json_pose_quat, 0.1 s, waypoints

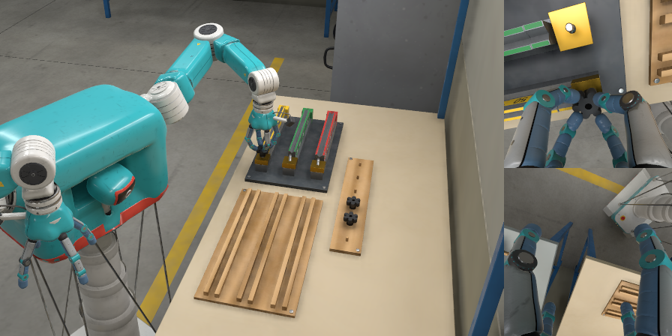R 374 -294 1145, 0 -1 -100, 0 100 -1, 126, tips 0 -73 123, 72 0 123, 0 72 123, -72 0 123. L 222 485 952, 0 0 -100, 85 -53 0, 22, tips 0 17 122, 22 0 122, 0 -18 122, -22 0 122. Base. Camera 1140 -657 1871, -53 63 -56, 77 64 0
{"right": {"position": [0.374, -0.294, 1.145], "rotation": [0.001, 0.000, 1.000, -0.003], "gripper": 0.126, "thumb": [0.000, -0.073, 0.123], "index": [0.072, 0.000, 0.123], "middle": [0.000, 0.072, 0.123], "ring": [-0.072, 0.000, 0.123]}, "left": {"position": [0.222, 0.485, 0.952], "rotation": [0.002, -0.874, -0.487, 0.002], "gripper": 0.022, "thumb": [0.000, 0.017, 0.122], "index": [0.022, 0.000, 0.122], "middle": [0.000, -0.018, 0.122], "ring": [-0.022, 0.000, 0.122]}, "base": [0.000, 0.000, 0.000]}

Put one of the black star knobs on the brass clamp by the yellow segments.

{"right": {"position": [0.375, -0.294, 1.145], "rotation": [-0.001, 0.000, 1.000, 0.000]}, "left": {"position": [0.224, 0.486, 0.953], "rotation": [0.004, -0.998, -0.058, 0.003], "gripper": 0.007, "thumb": [0.000, -0.007, 0.106], "index": [-0.015, 0.000, 0.096], "middle": [0.000, 0.016, 0.096], "ring": [0.012, 0.000, 0.099]}, "base": [0.001, 0.000, -0.001]}
